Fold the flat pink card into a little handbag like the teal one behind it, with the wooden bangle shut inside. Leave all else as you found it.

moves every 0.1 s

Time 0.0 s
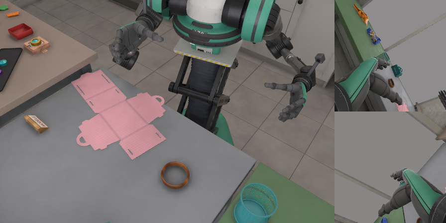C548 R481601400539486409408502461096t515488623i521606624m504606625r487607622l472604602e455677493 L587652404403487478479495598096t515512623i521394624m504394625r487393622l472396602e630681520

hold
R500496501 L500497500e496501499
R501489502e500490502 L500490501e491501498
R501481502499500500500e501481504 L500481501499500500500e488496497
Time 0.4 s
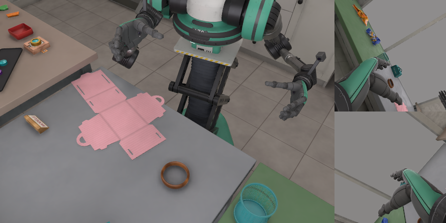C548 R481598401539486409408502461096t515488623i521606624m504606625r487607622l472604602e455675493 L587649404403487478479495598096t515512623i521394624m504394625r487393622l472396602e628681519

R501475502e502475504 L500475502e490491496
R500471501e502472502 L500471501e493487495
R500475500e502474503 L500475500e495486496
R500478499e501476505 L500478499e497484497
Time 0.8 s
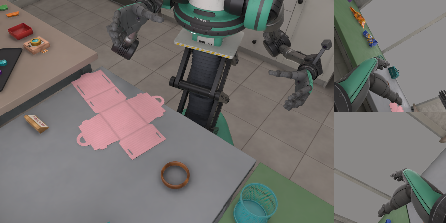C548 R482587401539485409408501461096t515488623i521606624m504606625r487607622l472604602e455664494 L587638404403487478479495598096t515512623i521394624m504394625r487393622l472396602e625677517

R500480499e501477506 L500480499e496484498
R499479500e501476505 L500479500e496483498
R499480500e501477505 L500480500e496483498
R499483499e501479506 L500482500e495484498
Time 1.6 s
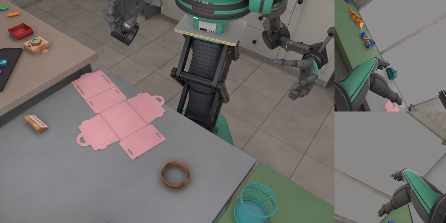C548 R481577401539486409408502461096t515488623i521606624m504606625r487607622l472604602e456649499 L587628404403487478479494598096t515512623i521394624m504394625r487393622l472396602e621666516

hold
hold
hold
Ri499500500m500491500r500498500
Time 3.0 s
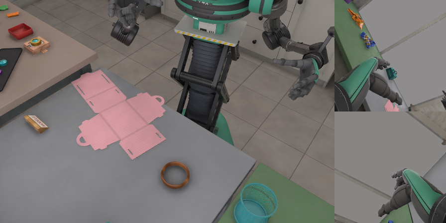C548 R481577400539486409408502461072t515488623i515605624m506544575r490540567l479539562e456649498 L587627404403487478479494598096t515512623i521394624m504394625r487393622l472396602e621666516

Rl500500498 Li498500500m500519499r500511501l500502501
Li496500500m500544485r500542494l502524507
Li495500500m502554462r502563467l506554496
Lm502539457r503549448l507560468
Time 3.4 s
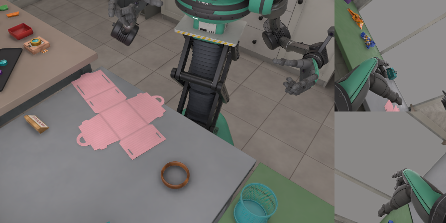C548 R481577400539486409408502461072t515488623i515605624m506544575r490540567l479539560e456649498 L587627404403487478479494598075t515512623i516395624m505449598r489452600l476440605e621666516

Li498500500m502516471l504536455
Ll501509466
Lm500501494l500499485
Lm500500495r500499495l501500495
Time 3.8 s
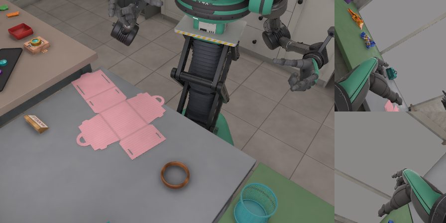C548 R481577400539486409408502461072t515488623i515605624m506544575r490540567l479539560e456649498 L587627404403487478479494598072t515512623i515395624m506457576r490461570l478461561e621666516

Ll501500497
R500500501500500501500t500504501i500490502 L500500500499500499500t500496501i500504501
R500503502501499502500t500510501i500484501 L498501500498501498500t500490502i500509502e505498500
R501509504502498505500t500512501i500485496 L494502500497502496500t500488501i500512501e510496500
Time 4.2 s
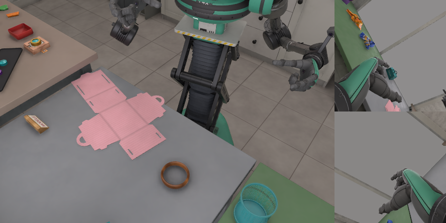C548 R481578401540487409408500460057t515495624i515592625m506544575r490540567l479539560e455650499 L586628404403489479480497598061t515505625i515402625m506457574r490460566l479461559e622666516

R502516506504498509500t500511500i500488490 L489504500494503492500t500489499i500513495e515493499
R502521508506497513500t500510494i501489483 L485505500491503489500t500490495i500511492e515494497
R503525509507496515500t500512487i501490487 L482506500490504487500t500490489i500511485
R503527510507495516500t500511484i501490494 L481507500489504486500t501489484i501511487
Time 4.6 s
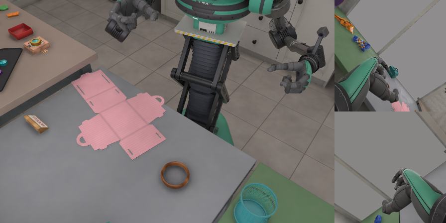C548 R483588404545503411412487455033t516511615i516576608m506544575r490540567l479539560e449650506 L580631404401502485485512598037t516490617i516420613m506457574r490460566l479461559e627664515

R503527510507495517500t500510488i500497499 L481507500489505486500t500491487i500503492
R503528510508495517500t501511494i501495500e478492525 L481507500489505486500t500495493i501503497
R504528510508495516500t500504499i501495498m500500499r500500499l500501499e479490523 L481507500489504485500t500497497i500502499
R504528510507495516500t500499500i500499500e482490522 L481507500489504485500t500496499i501505498r500500499
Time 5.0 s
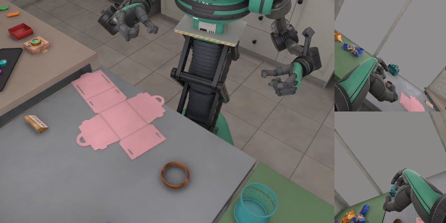C548 R484600409548524415420472447021t516521607i517569607m506544574r490540566l478539559e441647516 L572635404403520489496530595027t516482606i516425607m506457574r490460566l479461559e628665510

R504528510507495517500t501502499i500499500 L481507501489505486500t500499500i500501500r499500500
R504527510507495517500t501503499i500500501l501500500 L481507501489505486500r499500500
R505528509508495516500t501504499 L480508500489504486500r500500501
R505528509508495516500t500506498i501493498m500500499 L480507500489504486500
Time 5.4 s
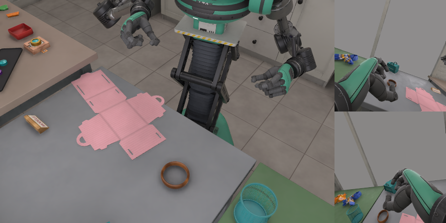C548 R486613413545544422432461438018t517524606i517569608m506544574r490540566l479539559e435644524 L564638404408538491509545589026t516482607i516425608m506457574r490460566l479461559e630665506

R504528510508495517500t500500501i499500500m500500501 L480507501489505486500
R504527510507496517500t500499501i500502501m500500501 L480507501489505485500
R505527509507496517500e491489508 L480507501489505485500
R505528509507495516500i500501500 L480507501489504486500
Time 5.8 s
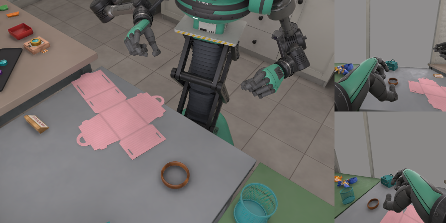C548 R487625417537562431447453430018t517524607i517570608m506544574r490540566l479539559e432640528 L556642405417555489526555580026t516482607i516425608m506457574r490460567l479461559e633664500

R505528509508495516500 L480507501489504486500
R505529510508495517500 L480507501489505486500
R506528510508495517500 L480507501488505486500
R506528509507495516500 L480508501489505486500
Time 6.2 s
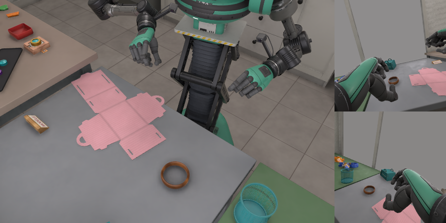C548 R489638422525577441464451421018t517524607i517570608m506544574r490540566l479539559e430637530 L548646405429568484542560568026t516482607i516425608m506457574r490460567l479461559e636662493

R506529509507496516500 L480508502489504486500
R505529509507496517500 L480508502489504486500
R506529509508495517500 L479508502489505486500
R506528509508495516500e500499495 L480507501489505486500
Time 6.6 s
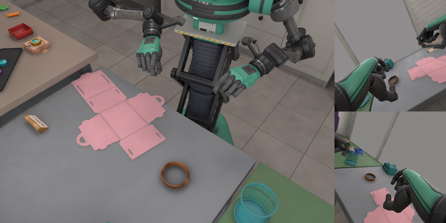C548 R491651426509587451481453414018t517524607i517570608m506544574r490540566l479539559e430638529 L539650405443578476559559555026t516482607i516425608m506457574r490460567l479461559e636661485

R505527509507496515500e501500494 L481507501490504487500
R504522507506497512500 L484506501491503489500
R503516505504497508500 L489505502494503493500
R502508503502498505500 L494502501497502496500
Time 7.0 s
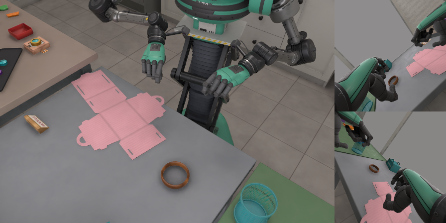C548 R492659429498590457492457410018t517524607i517570608m506544574r490540566l479539559e431638528 L534653405453583470569556545026t516482607i516425608m506457574r490460567l479461559e634661478

hold
hold
R500500500 L500500500500500500500
hold
B501501498
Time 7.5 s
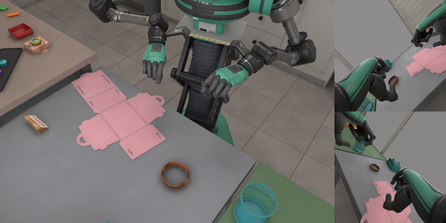C548 R492660429497591458493457410018t517524607i517570608m506544574r490540566l479539559e431639527 L534653405453583469570556545026t516482607i516425608m506457574r490460567l479461559e634661477

B503504489
B507509474
B511514458
L501501498 B515518445
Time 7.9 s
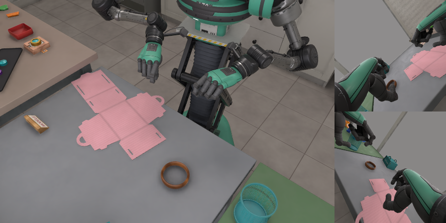C548 R486660430493590458485457411018t517524607i517570608m506544574r490540566l479539559e434639531 L526652402451583473573556539026t516482607i516425608m506457574r490460567l479461559e632661468

B518521436
B520523429
B520524426
B520524426
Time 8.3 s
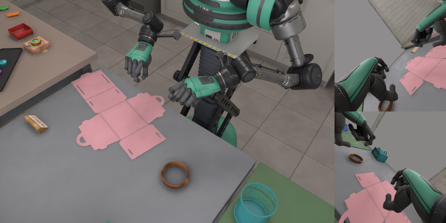C548 R474660432485591460467458416018t517524607i517570608m506544574r490540566l479539559e442639542 L507653397446583484580556523026t516482607i516425608m506457574r490460567l479461559e625661440

B519523430
B517520438
B514517449
B510512462
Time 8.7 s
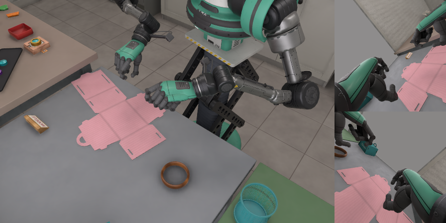C548 R463660435478591464453458423018t517524607i517570608m506544574r490540566l479539559e452639551 L490653395445583494583556509026t516482607i516425608m506457574r490460567l479461559e613661417

B506507477
hold
hold
hold
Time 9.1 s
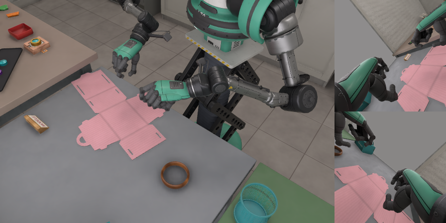C548 R462660437477591464451457424018t517524607i517570608m506544574r490540566l479539559e454639552 L487653396444583495583556507026t516482607i516425608m506457574r490460567l479461559e610661412

hold
hold
hold
hold
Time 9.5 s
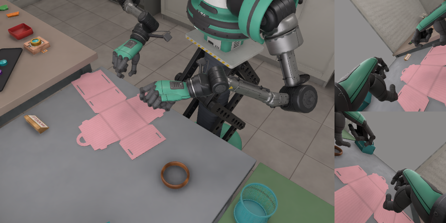C548 R462660437477591464451458424018t517524607i517570608m506544574r490540566l479539559e454639552 L487653396444583495583556507026t516482607i516425608m506457574r490460567l479461559e610661413

hold
R505504502t500499500i500502500 L499503500500500498500t500501500i500498500
R510509504501499499500t499497500i499503500 L497509498501500495500t499507506i499493506
R519518506503498498500 L495517495501499491500t499511512i499488514
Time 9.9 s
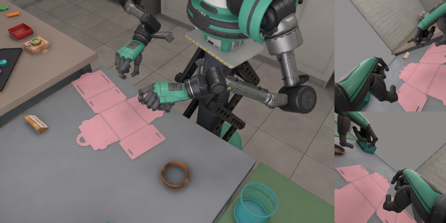C548 R465662438478591465451459423021t517522607i517572608m506544574r490540566l479539559e455640553 L487655396448586496585552508033t516486611i516420612m506457574r490460567l479461559e609661412

R526524508504497498500i500501500 L492524493501499487500t499510513i499489513
R531529510504497498500 L490530491502499484500
R532530511504497498500 L489533490502499482500i500499502
R533530511504497498500 L489534491502498482500
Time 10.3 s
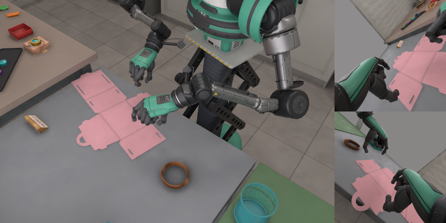C548 R478675442482593469454465419022t516521607i517572608m506544574r490540566l479539559e459645553 L483669392470595497595530510045t515494621i515411623m506457574r490460567l479461559e600661406

R532530511504497498500e509512501 L489534491502498482500t500501501
R529530510504497498500 L490534491502499482500
R524529509504497498500 L490533491501499483500
R515524505 L492529494501499487500t500501500
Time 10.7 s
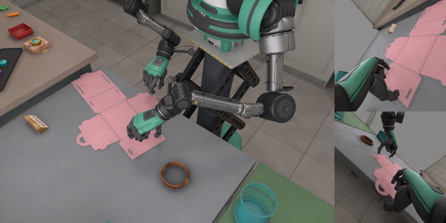C548 R489687446486595474456470415022t516521607i517572608m506544574r490540566l479539559e463650554 L480683388494600499599506512046t515495622i515411623m506457574r490460567l479461559e588661402

R506517502 L495524497501499492500
R501509500 L499518499
R501503500500500499500 L500513500
R500500500 L501512500t498499500
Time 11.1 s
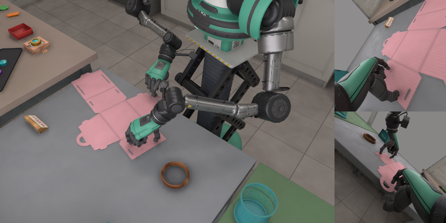C548 R490690447487596474456471415022t516521607i517572608m506544574r490540566l479539559e465651554 L479687388499600500599501513047t514495622i515411623m506457574r490460567l479461559e584661402

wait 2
Lt498499500
L501512499t498499500
hold
R498500497 Li501501501
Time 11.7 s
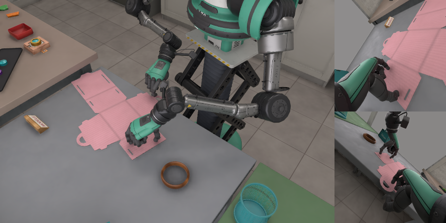C548 R490690447487596474456471415022t516521607i517572608m506544574r490540566l479539559e465651555 L479687388500600499599500514047t514495622i515411622m506457574r490460567l479461559e584661402

hold
R498500497 Lt497499499
hold
Lt497498500
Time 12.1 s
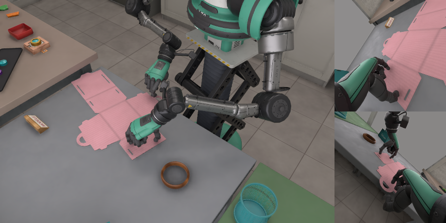C548 R490690446487596474456471415022t516521607i517572608m506544574r490540566l479539559e464651554 L479687388499600500599501514047t514496621i515411623m506457574r490460567l479461559e584661402

Lt497497500
R498502495 Lt497496500
R496505490 Lt497496500
R495506489 Lt497495500
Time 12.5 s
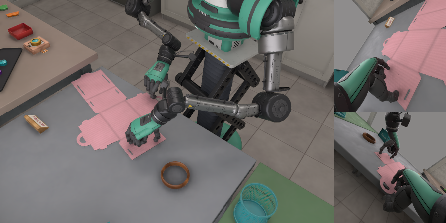C548 R489691444487596474456471415022t516521607i517572608m506544574r490540566l479539559e465652553 L479687388499600500599501514046t514495622i515411623m506457574r490460567l479461559e584661402

R496504491 Lt497495499
R497501493 Lt497495499
R498500494 Lt497495499
R498498495 Li501502501
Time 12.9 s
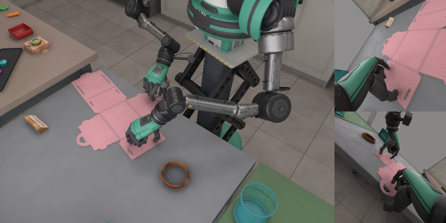C548 R488692442487596474456471415022t516521607i517572608m506544574r490540566l479539559e465653551 L479687388499600500599501514044t513492621i515411623m506457574r490460567l479461559e584661402

R498494496 Lt498496500
R497487495
R496481495t501501499e493494494
R493476493t501502499
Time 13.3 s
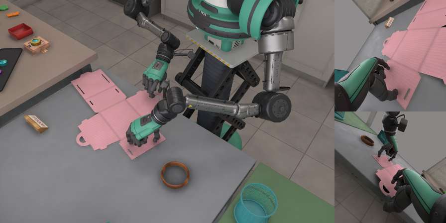C548 R488686441487596474456471415023t516520607i517572608m506544574r490540566l479539559e463652550 L479687388499600499599501514043t513492622i515410623m506457574r490460567l479461559e584661402

R490474491 Lt498498499i501503500
R487472488t501503499
R484471485 Lt498499500i502504500
R481472483
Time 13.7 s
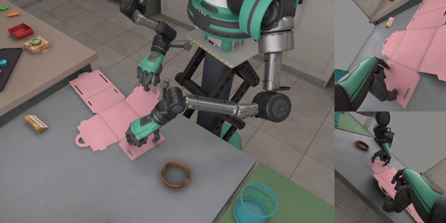C548 R483674438487596474456471415023t517520606i517572608m506544574r490540566l479539559e460649546 L479687388499600499599501514043t512491621i515410623m506457574r490460567l479461559e584661402

R477475480 L500512500t499500500i502504500
R473478477498500502500t501503499e489488488
R470480475494500504500t501503500e491489493 Li501504500
R468485473492500504500e494493496
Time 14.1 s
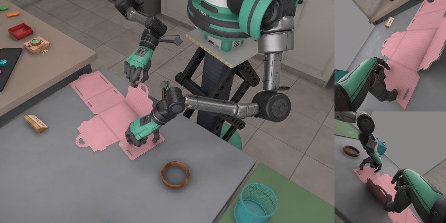C548 R472664430484594469457465417021t516522605i517572608m506544574r490540566l479539559e455644541 L479687388499600499599501514043t511492621i515412622m506457574r490460567l479461559e584661402

R467491471493500503500e496496494 Lt500500501
R466498471495501502500e497497490 Li501503501
R466505470t502500502
R466512471500500500500t502499502 Lt500501500
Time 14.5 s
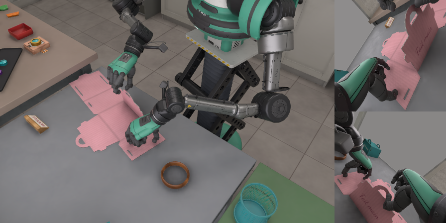C548 R459663418481592464458460419020t517523606i517572608m506544574r490540566l479539559e454642537 L479687388499600500599501514043t512492622i516412623m506457574r490460567l479461559e584661402

R467517473503500498500
R470523476506500497500t500499501
R474528478508500496500
R479532482508500496500t499498501
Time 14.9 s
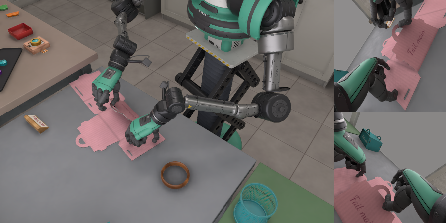C548 R447673410486595473456470415021t518522607i517572608m506544574r490540566l479539559e453641529 L479687388499600499599501513043t512492621i516412623m506457574r490460567l479461559e584661402

R483534486508500496500e502498481
R487532490508500496500t499499500e502499484 Li500501501
R491526493506500497500e502500487
R495519495t499499499
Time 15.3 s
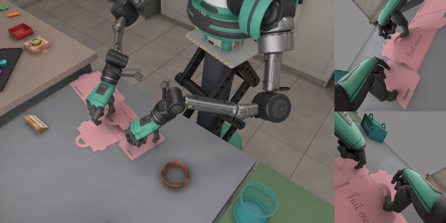C548 R443685407491598482455480413022t517521607i517572608m506544574r490540566l479539559e454641522 L479687388498600499599502513043t512492621i515413623m506457574r490460567l479461559e584661402

R497512497501500500500
R498507498
R499504499 Li499500500
Li500499500
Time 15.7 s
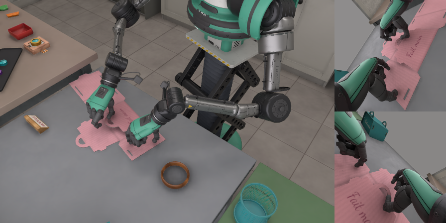C548 R443687406491598483455480413023t516520606i517572608m506544574r490540566l479539559e455642521 L479687388498600500599502513043t512492621i515412623m506457574r490460567l479461559e584661402

hold
Rt501501500 Lt500501501
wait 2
R499502498 Li500499500
Lt500502500
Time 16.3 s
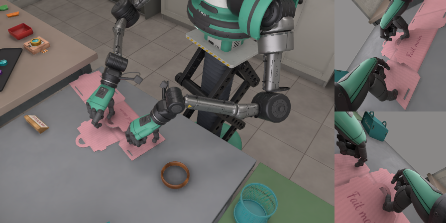C548 R443687407491598483455480413022t517521606i517572608m506544574r490540566l479539559e455642521 L479687388499600500599501513042t512492622i515412623m506457574r490460567l479461559e584661402

hold
Lt500503500
Rt500500501 Li500498500
R499501499
hold
Rt499500500
hold
Lt500502501i500497500
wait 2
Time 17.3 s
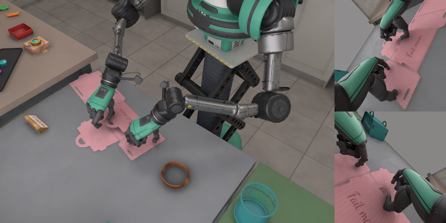C548 R443687407491598483455480413021t516521607i517572608m506544574r490540566l479539559e455642521 L479687388499600500599501513043t512492622i515412623m506457574r490460567l479461559e584661402

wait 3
Rt500499499 Lt500503500
Li499497501
Lt499504501i499496501
Lt500503501
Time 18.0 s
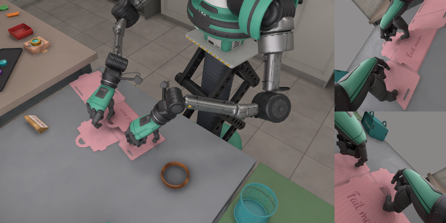C548 R443687407491598483455480413022t516521606i517572608m506544574r490540566l479539559e455642521 L479687388498600500599502513043t511492621i515413623m506457574r490460567l479461559e584661402

hold
Rt501500501
Li500495499
hold
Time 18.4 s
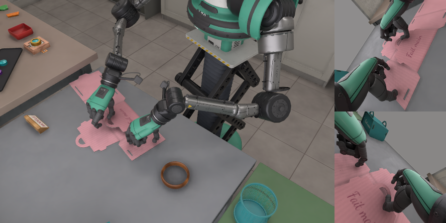C548 R443687407491598483455480413022t517521606i517572608m506544574r490540566l479539559e455642521 L479687388499600500599501513044t512492622i515410623m506457574r490460567l479461559e584661402

Lt500504500
R499500498
R498496497
R495493495 Lt500503501i501499500
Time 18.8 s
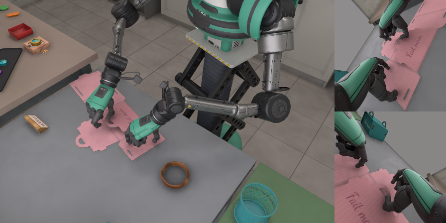C548 R442686406491598483455480413022t517521607i517572608m506544574r490540566l479539559e455642521 L479687388499600500599501513045t511493621i515409622m506457574r490460567l479461559e584661402

R487492490502501499500t499500500
R477494485504503498500 Lt500503501
R469499481507505495500 Li501500501
R464507482510507493500 Li501501501
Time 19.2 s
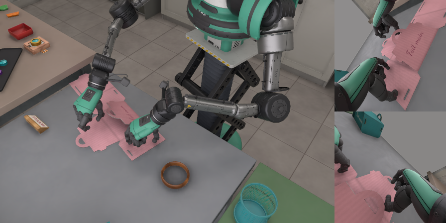C548 R432685401495599490450489414022t516521607i517572608m506544574r490540566l479539559e455638513 L479687388499600499599501513045t512493622i515410623m506457574r490460567l479461559e584661402

R463510483512508493500
R466511485512508494500
R475513489509506495500 Li500501501
R485516493505504497500
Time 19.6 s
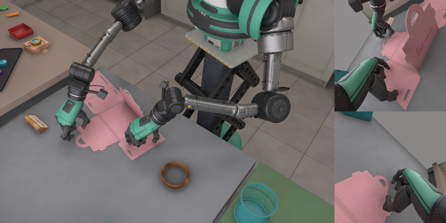C548 R421690397504600505442506419022t516521607i517572608m506544574r490540566l479539559e460631495 L479687388499600500599501513045t512493622i515410623m506457574r490460567l479461559e584661402

R493515496 Li500502500
R497512498 Lt500502501
R498508499
R499504499
